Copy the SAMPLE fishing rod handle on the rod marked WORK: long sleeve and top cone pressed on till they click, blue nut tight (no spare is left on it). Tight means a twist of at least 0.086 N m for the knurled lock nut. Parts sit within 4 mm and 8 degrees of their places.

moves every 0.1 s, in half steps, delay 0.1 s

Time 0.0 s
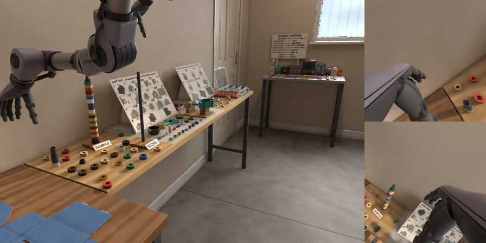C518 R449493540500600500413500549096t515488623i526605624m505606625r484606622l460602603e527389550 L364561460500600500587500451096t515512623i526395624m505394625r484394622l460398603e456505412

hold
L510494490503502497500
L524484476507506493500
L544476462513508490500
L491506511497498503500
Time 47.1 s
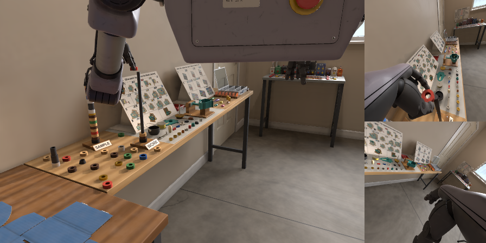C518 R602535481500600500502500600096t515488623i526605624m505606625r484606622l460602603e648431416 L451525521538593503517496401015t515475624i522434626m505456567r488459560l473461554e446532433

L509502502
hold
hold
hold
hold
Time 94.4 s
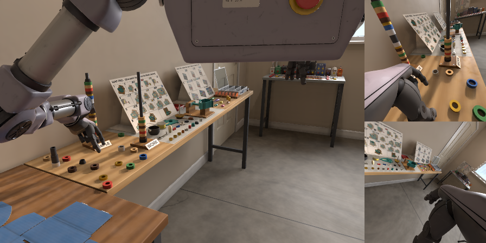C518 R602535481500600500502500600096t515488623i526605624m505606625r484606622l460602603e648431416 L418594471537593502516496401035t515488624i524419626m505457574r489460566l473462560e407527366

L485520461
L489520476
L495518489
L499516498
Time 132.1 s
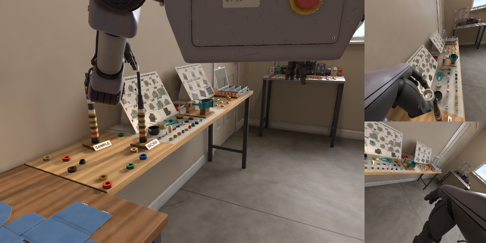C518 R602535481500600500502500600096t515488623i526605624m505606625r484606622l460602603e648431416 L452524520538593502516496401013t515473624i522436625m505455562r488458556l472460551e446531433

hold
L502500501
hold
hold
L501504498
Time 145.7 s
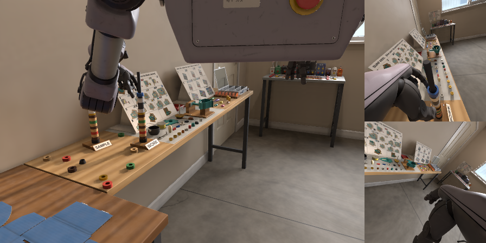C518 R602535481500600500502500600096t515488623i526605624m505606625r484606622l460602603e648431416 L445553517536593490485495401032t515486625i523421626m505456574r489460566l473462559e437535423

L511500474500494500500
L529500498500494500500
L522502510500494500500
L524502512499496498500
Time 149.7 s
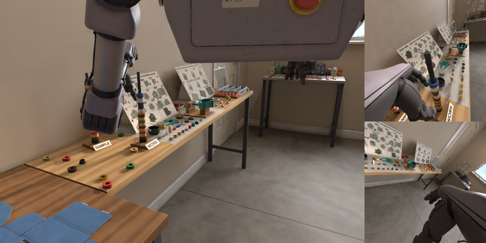C518 R601535481500600500502500600096t515488623i526605624m505606625r484606622l460602603e648431416 L449554512536593507529496404032t515486625i523421626m505456574r489460566l473462559e447546413

L523500521499496498500
L527500515500496500500
L524502512500496500500i500505500
L504502520500496500500
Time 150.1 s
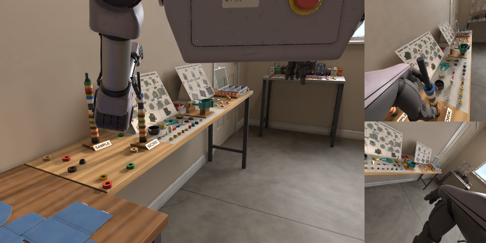C518 R602535481500600500502500600096t515488623i526605624m505606625r484606622l460602603e648431416 L453554516536593508533496406034t515486625i524417626m505456574r489460566l473462559e454546417

L481502520500494500500i500507500
L465500481500494500500i500503500
L465500443502494499500i500500499
L491502448500494500500i500498500
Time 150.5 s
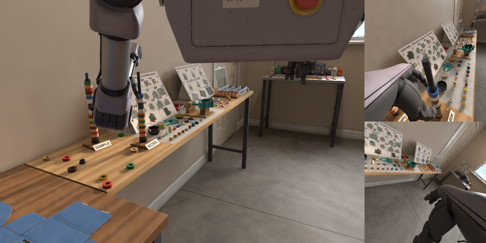C518 R602535481500600500502500600096t515488623i526605624m505606625r484606622l460602603e648431416 L448554513536593510537496407031t515486625i523423626m505456574r489460566l473462559e448546413

L522502483500494500500
L527500513500496500500
L514500519500496500500
L514500521499496498500
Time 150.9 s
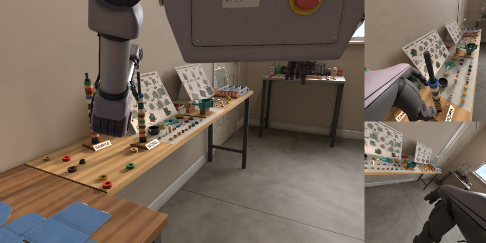C518 R602535481500600500502500600096t515488623i526605624m505606625r484606622l460602603e648431416 L450554512535593512541496409033t515486625i523420626m505456574r489460566l473462559e453548413

L519500522499496498500
L524500518499496498500i500503500
L523502516500496500500
L504502520502494499500i500506499
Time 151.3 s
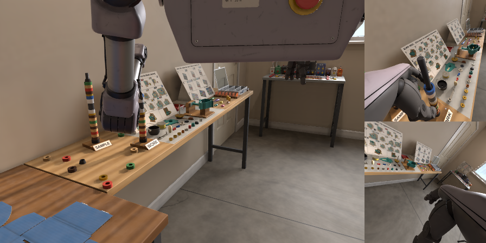C518 R602535481500600500502500600096t515488623i526605624m505606625r484606622l460602603e648431416 L454554516535593513545495411034t515486625i524417626m505456574r489460566l473462559e459547416

L480502516500494500500i500507499
L466500476500494500500
L470500440i500499501
L484502444500498500500
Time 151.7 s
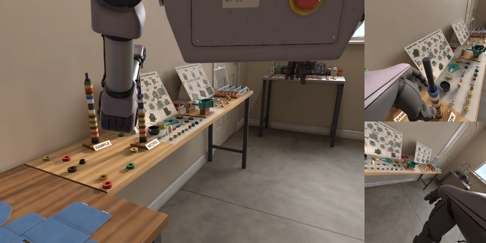C518 R602535481500600500502500600096t515488623i526605624m505606625r484606622l460602603e648431416 L449554512535593515549496413031t515486625i523424625m505456574r489460566l473462559e453548412

hold
Li500499500
hold
L502500499
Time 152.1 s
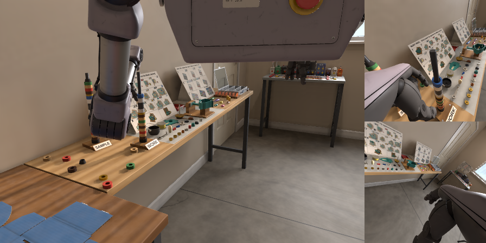C518 R602535481500600500502500600096t515488623i526605624m505606625r484606622l460602603e648431416 L448554510534593515549496413032t515486625i523421626m505456574r489460566l473462559e451549409

L516500504
L527500509
L523502514
L509502518
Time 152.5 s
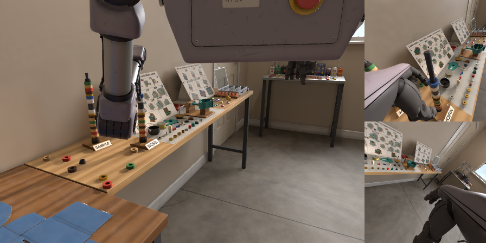C518 R602535481500600500502500600096t515488623i526605624m505606625r484606622l460602603e648431416 L451554511534593515549496413033t515486625i523420626m505456574r489460566l473462559e456549411

L510502522i500502500
L515502523
L520502519i500504500
L519502515i500506499
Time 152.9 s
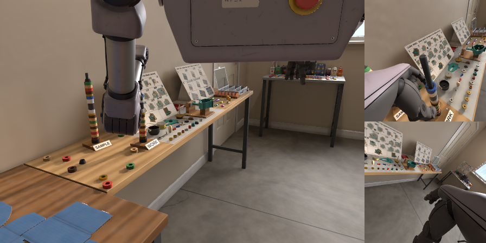C518 R602535481500600500502500600096t515488623i526605624m505606625r484606622l460602603e648431416 L453554516534593515549496413034t515486625i524418626m505456574r489460566l473462559e459548415

L499502519
L477502515i500507499
L466498476
L472500439i500499501
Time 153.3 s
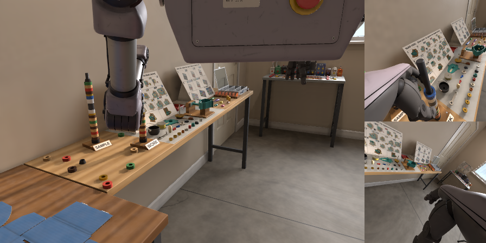C518 R602535481500600500502500600096t515488623i526605624m505606625r484606622l460602603e648431416 L450554516534593515549496413031t515486625i523424625m505456574r489460566l473462559e456547415

L498504451
L521502488
L523498516i500499500
L510498522
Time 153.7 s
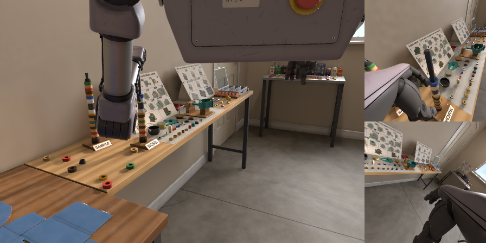C518 R602535481500600500502500600096t515488623i526605624m505606625r484606622l460602603e648431416 L451555511534593515550496413032t515486625i523422626m505456574r489460566l473462559e456549411

L511498524
L515500525
L523500521
L519500517i500504499
